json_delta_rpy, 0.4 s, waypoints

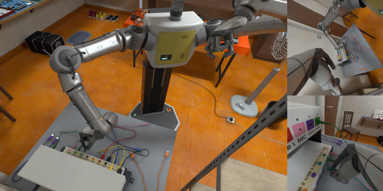R 475 -563 64, 38 -22 -90, -56 -83 -4, 0, tips 17 40 133, 19 62 135, 7 49 68, -11 46 60. L 432 49 557, 52 -2 -85, 12 99 5, 17, tips 16 -28 122, 18 -74 124, 6 -47 80, -11 -44 71. Base. Camera 879 -369 923, -63 17 -76, 21 98 4

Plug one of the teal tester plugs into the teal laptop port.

{"right": {"position": {"x": 0.6, "y": -0.1, "z": -3.8}, "rotation": {"roll": 1.8, "pitch": -1.9, "yaw": -2.3}, "thumb": {"thumb_x": 9.0, "thumb_y": 22.0, "thumb_z": -9.0}, "index": {"index_x": 2.5, "index_y": -22.5, "index_z": -10.3}, "middle": {"middle_x": 0.0, "middle_y": -0.8, "middle_z": 0.5}, "ring": {"ring_x": 0.0, "ring_y": -0.8, "ring_z": 0.6}}, "left": {"position": {"x": -0.1, "y": 0.0, "z": 0.0}, "thumb": {"thumb_x": 0.3, "thumb_y": -0.3, "thumb_z": 0.1}, "index": {"index_x": 0.1, "index_y": 0.7, "index_z": -0.1}, "middle": {"middle_x": 0.1, "middle_y": 0.2, "middle_z": -0.3}, "ring": {"ring_x": 0.0, "ring_y": 0.0, "ring_z": 0.1}}, "base": {"forward": 0.0, "left": -0.1, "turn_left": 0.0}}
